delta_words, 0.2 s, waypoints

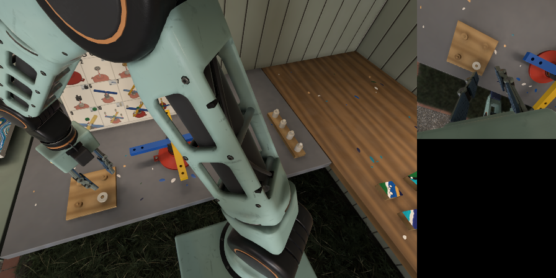R -315 528 256, 0 100 0, 55 0 84, 48. Base. Camera 647, 0 81 59, 100 0 0

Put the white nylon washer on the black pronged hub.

R left 26 down 53 near 28 tipnear 1 ccw 5 B500500500
